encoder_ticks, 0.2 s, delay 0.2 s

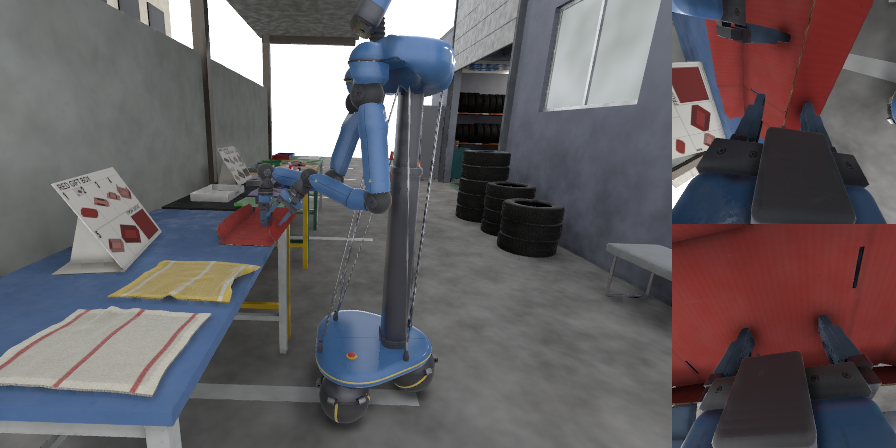R joints -19 11 93 0 -104 22, 481 -76 815, 1 0 -100, -5 -100 0, 94. L joints -36 -17 122 -20 -72 -58, 420 58 864, 63 -5 -77, -77 6 -64, 52. Torso joints 681. Base. Camera 195 1505 1232, -2 -97 -26, -100 1 3
1828,2177,3102,2045,869,2299,94,1637,1859,3437,1815,1232,1391,52,681,0,0,2048

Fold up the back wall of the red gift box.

1826,2174,3082,2044,887,2297,94,1610,1830,3473,1798,1218,1413,52,680,0,0,2048
